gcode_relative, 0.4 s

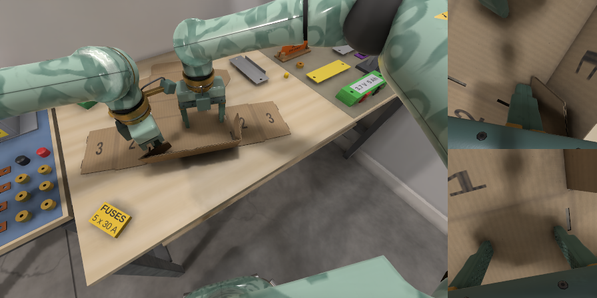R 577 -44 15, 0 0 -100, 0 -100 0, 86. L 504 79 23, 0 -12 -99, -96 -29 3, 0. Base. Camera 203 -16 408, 55 -12 -82, -22 -98 0

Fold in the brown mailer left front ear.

T2 G91 G1 X3.6 Y1.8 Z1.7 A2.9 B0.6 C6.8 S0.0
